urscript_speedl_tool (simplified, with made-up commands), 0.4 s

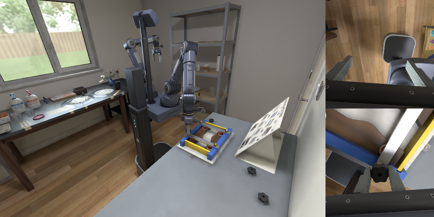R 131 556 785, 0 100 0, -13 0 -99, 34. L -77 239 1684, 0 100 0, 63 0 -78, 110. Base. Camera 653, -3 44 90, 100 6 0

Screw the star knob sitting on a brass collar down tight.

right: speedl(in_tool([0.000, 0.000, 0.001, -0.01, 0.00, 2.08]), a=5)
right: rq_move(200)
left: speedl(in_tool([0.000, 0.000, 0.000, 0.00, 0.00, 0.00]), a=5)
left: rq_move(0)
set_base([0.000, 0.000, 0.000])
